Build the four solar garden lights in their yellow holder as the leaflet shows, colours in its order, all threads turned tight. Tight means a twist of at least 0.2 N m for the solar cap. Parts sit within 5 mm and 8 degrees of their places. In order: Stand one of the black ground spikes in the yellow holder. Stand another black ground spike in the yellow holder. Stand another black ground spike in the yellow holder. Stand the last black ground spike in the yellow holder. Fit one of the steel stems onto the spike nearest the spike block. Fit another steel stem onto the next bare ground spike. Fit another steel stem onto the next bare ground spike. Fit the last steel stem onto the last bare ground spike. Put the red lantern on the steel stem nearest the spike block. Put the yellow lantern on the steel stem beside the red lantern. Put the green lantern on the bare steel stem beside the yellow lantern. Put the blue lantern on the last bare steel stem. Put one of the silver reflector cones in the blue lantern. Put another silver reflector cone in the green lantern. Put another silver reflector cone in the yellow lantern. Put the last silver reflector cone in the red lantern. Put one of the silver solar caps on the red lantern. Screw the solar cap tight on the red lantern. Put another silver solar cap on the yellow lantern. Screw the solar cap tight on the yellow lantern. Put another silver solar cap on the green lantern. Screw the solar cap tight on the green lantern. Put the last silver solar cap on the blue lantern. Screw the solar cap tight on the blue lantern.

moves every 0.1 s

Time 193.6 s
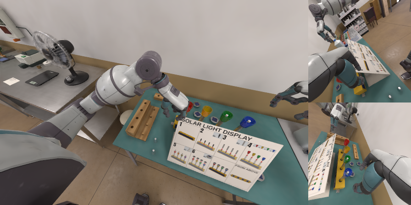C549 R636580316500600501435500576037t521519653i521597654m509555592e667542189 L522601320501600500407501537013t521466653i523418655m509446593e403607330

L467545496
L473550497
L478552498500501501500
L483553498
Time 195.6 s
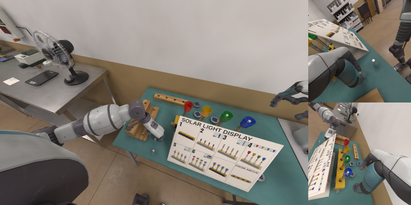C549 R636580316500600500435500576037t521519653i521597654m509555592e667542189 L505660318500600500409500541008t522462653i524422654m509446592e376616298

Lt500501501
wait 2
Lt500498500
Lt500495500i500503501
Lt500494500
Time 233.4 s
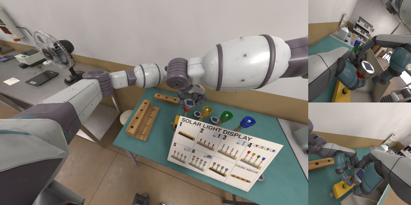C549 R551605347501600501596498527068t521514653i533601655m509603655e622516297 L552615348485544411401500517022t522472653i523415655m509444579e434579354

R503501497500478501500t500502500i501500500m500498500e515493485
R505501495500456501500t500503500i500499500
R506499495500446501500t500509500i500496500m500496500e542489456
R504499498500445501500t500502500i500499500m500499500e544494451
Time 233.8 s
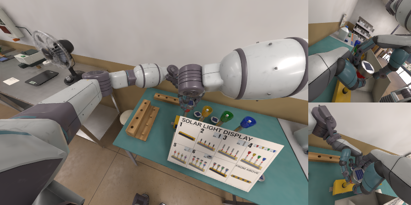C549 R552605346501600501571499571062t522517653i534600655m509599654e633512286 L552615348485544411401500516022t522472653i523415655m509444579e434578354

R502499501501445502500t500499500e542498447
R501500502501446502500t500496500
R501501502501450502500i500501500m501504500e533502452
R501500502501456503500m500501500
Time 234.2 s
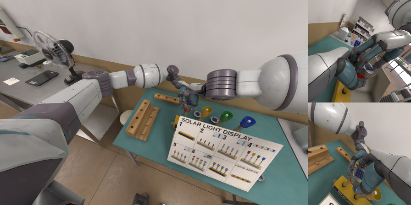C549 R553605346501600501501499600063t521516653i534600655m509600655e647511266 L552615348485544411401500516022t523472653i523415655m509444579e434579354

R500499502500462503500
R500499502500469502500e505489485
R499499502500474502500e496477494
R499500501500477502500
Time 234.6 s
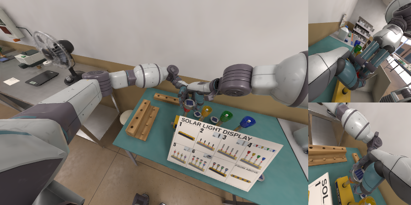C549 R553605347500600500454499589064t521516653i533600655m509601654e649506260 L552615348485544411401500516022t522472653i523415655m509444579e434579354

R499500501500478501500e492480502
R500501501500478501500e496494503 Lt502473493
R500499503500479501500e505517501
R500499502500480501500e512536499
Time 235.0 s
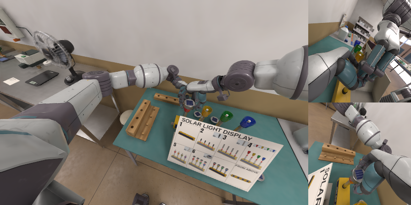C549 R552605348499600501428499569064t521516653i534600655m509601654e649504260 L552615348485544411401500517022t522472653i523415655m509444579e434578354

R500501500499479500500e513545500
R500500501499479500500e510544502
R499499501500477501500
R498502500500472501500
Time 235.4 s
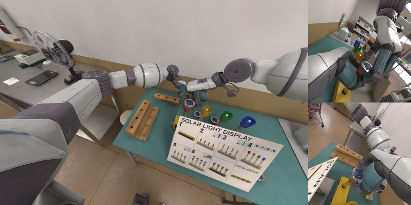C549 R552605347499600500410499543064t521516653i534600655m509600654e652521261 L552615348485544411401500517022t522472653i523415655m509444579e433578354

R498501501500467500500e492526520
R498501501499463500500
R497501501499455500500e479519536
R496502500499449499500
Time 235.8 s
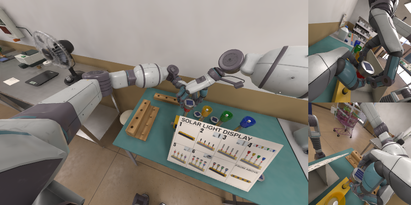C549 R551605348498600500401498488064t522516653i534600655m509600654e648532271 L552615348485544411401500517022t522472653i523415655m509444579e434579354

R496500501499446499500e465509547
R496501501499445499500t496503500i500498500m500498500e461504547 L500499499500500500500
R497501500499445499500t497503500e459500545
R498502498500445498500t499500500i500499500m500499500
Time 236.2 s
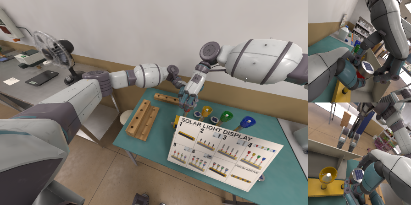C549 R550605347498600499440498420060t522518653i534599655m509599654e633535289 L552615348485544411401500516022t522472653i523415655m509444579e434579354

R498500498500445497500t500501500e463494534
R499500498500452497500t500508499i500496499m500496499e467483527
R499500499500472497500t500501500i500498500m500498500
Rt500503500i500495500m500495500
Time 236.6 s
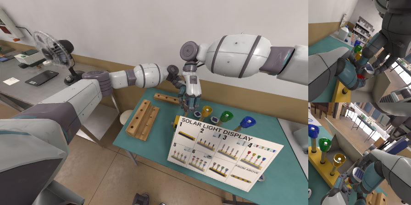C549 R550605347499600499500499400055t522521653i534597654m509596654e622531299 L552615348485544411401500516022t522472653i523415655m509444579e434578354

Rt500498500i500500501m500496500
Ri500501500m500495500
Rm500495500
Rm500496500
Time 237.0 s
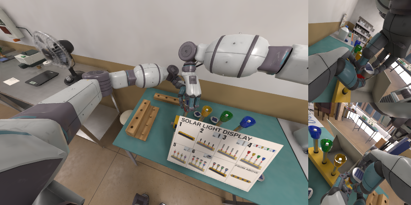C549 R550605347501600499501499400054t521519653i534597655m509591654e621531300 L552615348485544411401500516022t522472653i523415655m509444579e434578354

Rt500504500i500498500m500499500
Rt501514498i499493499m500495498
Rt502523496i499488498m500491497
R501500500500507500500t502525495i499488498m499488496
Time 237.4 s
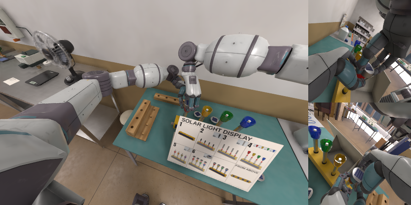C549 R550605347501600499501499400050t521522653i533595654m509590654e621531300 L552615348485544411401500516022t522472653i523415655m509444579e434578354

R501500501500529500500t502525495i499487498m499487496e515501488
R502500502500549500500t502525495i499487498e528502476
R503500502500558500500m500489497e537503466
R504500501500560501500e542502459
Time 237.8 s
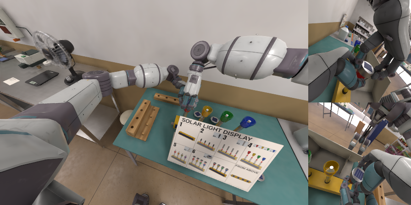C549 R550605348502600499444500417048t521523653i534594654m508589653e631532291 L552615348485544411401500516022t521472653i523415655m509444579e434579354

R504500500500560502500e543498453
R504500500500559502500e541494450
R503500500501555501500e534488453
R503501499501551501500
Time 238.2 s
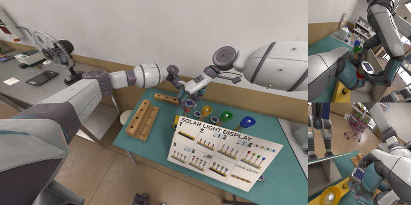C549 R551605348501600498401500488048t520523653i534594654m508589653e646528273 L552615348485544411401500516022t521472653i523415655m509444579e434579354

R502499499501543502500e519479465
R502499498501534502500
R502499498501529501500
R501501498501527500500e500468488
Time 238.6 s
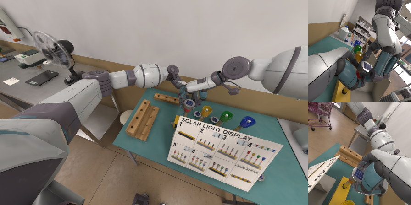C549 R552605348499600499409499542048t520523653i534594654m508589653e651518262 L552615348485544411401500516022t521472653i523415655m509444579e434579354

R501500498501526500500t504525495i498487498
R500500498500524500500
R500500498500522500500e495479497
R500500497500522500500e502500495
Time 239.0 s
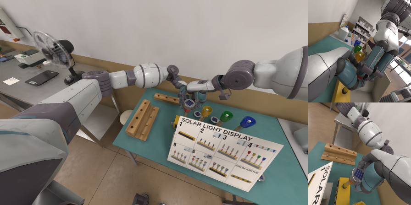C549 R552605348498600500430499571048t521523653i534594654m508589653e649506260 L552615348485544411401500516022t521472653i523415655m509444579e434578354

R501500497500522500500e509518493
R501501498500523499500e510527496
R500501498500527499500
R499500498500531499500
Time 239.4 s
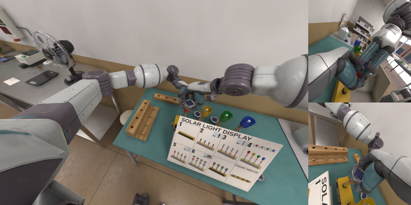C549 R553606347499600500459499591048t521523653i534594654m508589653e652515259 L552615348485544411401500516022t521472653i523415655m509444579e433579354

R499500498501533500500
R498501498500537499500e491508522
R498501497500543499500e480502535
R498500497500549499500
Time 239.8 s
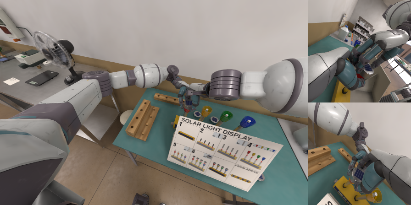C548 R553606347498600501513499599048t519523653i534594654m508589653e648519267 L552615348485544411401500517022t521472653i523415655m509444579e434579354

R497500498499554499500t506525495i498486498e461501554
R497501498499552498500
R497500499499533497500
Rt510525495
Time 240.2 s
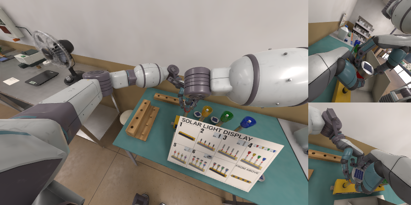C549 R552605345499600502571499571046t516524653i535594654m509588653e636520284 L552615348484544411402500517021t520471653i523415655m509444579e435578354

R500500498499503499500 Lt506474494
R501500498t512525495m500490498
hold
Rt513525495i497486498
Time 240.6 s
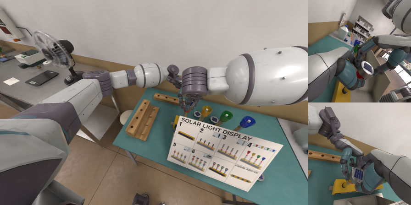C548 R552605345500600502572498569046t517524653i535594655m509588654e635520285 L552615348484544412402500518021t520471653i523415655m509444579e434578355

hold
Lt507474494i503524493
hold
R499500499500508500500t512525495i497485497e492499508
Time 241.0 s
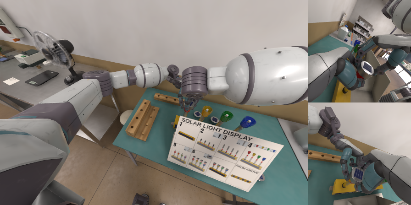C549 R552605345501600502572498569046t518525653i535594655m509588654e635520285 L552615348484544412402500518021t519471653i522415655m509444579e434578354

R498500500500516500500
R498500501500514500500 Lt509474494
R498501502499508500500t513525494i497486497
hold
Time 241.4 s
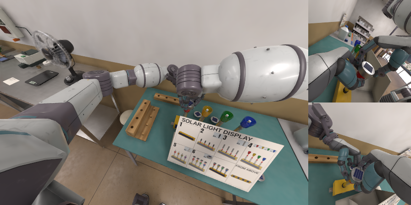C549 R552605345501600501582498557046t520524653i534594654m508587654e632521289 L552615349485544412401500517020t519470653i523416655m509444579e435578354

R500500500
hold
R499500501501505500500
R499501502501514500500e489498510
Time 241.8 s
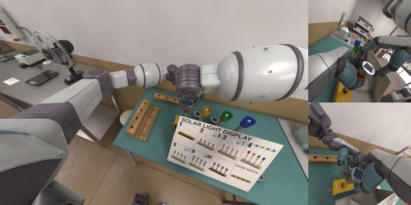C549 R552605345501600501583498555046t521523653i533594654m508586654e631521290 L552615349485544412401500517019t520470653i523417655m509444579e434578354

R499501502500515500500e487493511
R499500503500509500500
hold
R500500501
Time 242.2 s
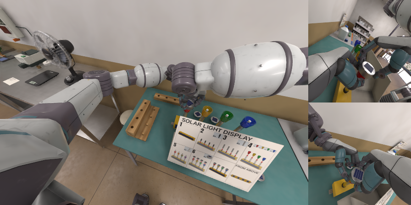C549 R552605345501600501590498544046t520523653i533593654m508586654e628519292 L552615349484544412402500517018t519469652i523417655m509444579e435578354

Lt510476494
Lt505488497i501511497
Lt499500500i500499500
Lt500501500
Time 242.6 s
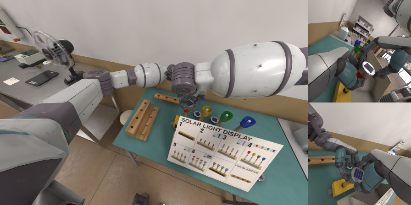C549 R552605345501600501590498544046t521523653i533594654m508586654e628519292 L552615349484544412402500517020t518470652i523416655m509444579e435578354

hold
Rm500494498 Lt503499500i500499500
Rt504526494 Lt503498500
Lt503501500i499495500m500500501
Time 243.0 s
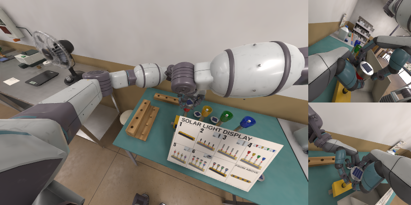C549 R552606345501600501590498543046t528524653i533596654m508585653e627519293 L552615349485544411401500517025t517474653i522414655m509444579e434578354

Rt500525495 Lt504506500i499491499m500501506
Lt505506501i499493500m500502509
Lt505505501m500502509
Rt499524495 Lt502502500m500500507
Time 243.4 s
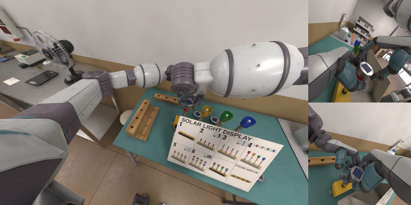C549 R552606345501600501590498543046t528524653i533596654m508585653e627520293 L552615348485544411401500516034t522480653i521406655m509446587e434578354

Lt500499500m500499505
L501497505t499501500i500497500
Rt499524495 L502493515t499501500
L504489522
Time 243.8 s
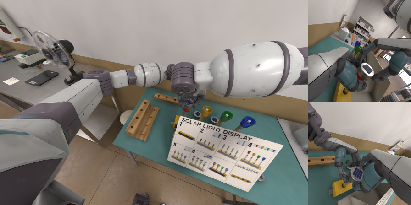C549 R552605345501600502590498543046t526524653i533596654m508586653e627520293 L553613351485544411401500516036t522481653i521404655m509445592e435578355

Rt498524495 L504489524
L503491518m500500501
L502495508
hold
